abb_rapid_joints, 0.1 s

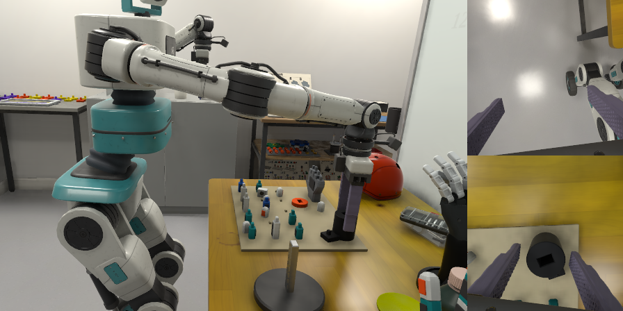R joints 80 28 -90 55 -94 81 -142, 599 -250 58, 0 0 -100, -17 -98 0, 75. L joints 107 102 -74 139 -67 113 -138, 220 380 275, 0 0 -100, 0 -100 0, 128. Torso joints 332. Base. Camera 265 -973 432, 7 95 -29, 100 -5 5
T_ROB_R: MoveAbsJ [79.9,28.1,-90.3,55.4,-94.3,80.8,-142.4], vmax, fine, tool0;
T_ROB_R: g_MoveTo 75.4;
T_ROB_L: MoveAbsJ [106.6,102.1,-73.9,139.5,-66.5,113.1,-138.3], vmax, fine, tool0;
T_ROB_L: g_MoveTo 128.0;
Set_torso [332.0];
Set_base [0.0,0.0,0.0];

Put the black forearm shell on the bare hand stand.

T_ROB_R: MoveAbsJ [79.7,28.0,-90.3,54.9,-94.3,80.7,-142.7], vmax, fine, tool0;
T_ROB_R: g_MoveTo 35.4;
Set_base [-0.2,0.0,0.0];
